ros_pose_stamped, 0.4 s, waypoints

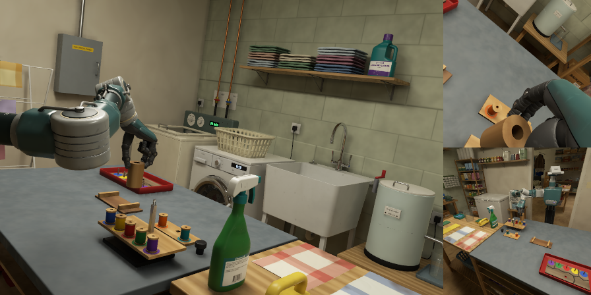R 563 -188 213, 0 0 -100, 100 -2 0, 36, tips 15 21 124, 24 71 125, 6 72 125, -10 42 56, -22 42 51. Base. Camera -59 -1075 454, 73 67 -15, 68 -72 15
pose: {position: {x: 0.5630, y: -0.1879, z: 0.2133}, orientation: {x: -0.713, y: -0.702, z: 0.000, w: 0.000}}
gripper: {position: 0.0362}
thumb: {thumb_x: 0.0148, thumb_y: 0.0206, thumb_z: 0.1242}
index: {index_x: 0.0239, index_y: 0.0712, index_z: 0.1252}
middle: {middle_x: 0.0060, middle_y: 0.0724, middle_z: 0.1252}
ring: {ring_x: -0.0098, ring_y: 0.0422, ring_z: 0.0558}
little: {little_x: -0.0221, little_y: 0.0418, little_z: 0.0506}
base: {forward: 0.0000, left: 0.0000, turn_left: 0.000}

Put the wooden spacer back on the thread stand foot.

pose: {position: {x: 0.5598, y: -0.2795, z: 0.2163}, orientation: {x: -0.713, y: -0.702, z: 0.000, w: 0.001}}
gripper: {position: 0.0217}
thumb: {thumb_x: 0.0160, thumb_y: 0.0377, thumb_z: 0.1202}
index: {index_x: 0.0229, index_y: 0.0628, index_z: 0.1233}
middle: {middle_x: 0.0056, middle_y: 0.0629, middle_z: 0.1222}
ring: {ring_x: -0.0099, ring_y: 0.0434, ring_z: 0.0553}
little: {little_x: -0.0217, little_y: 0.0415, little_z: 0.0506}
base: {forward: 0.0000, left: 0.0001, turn_left: 0.000}
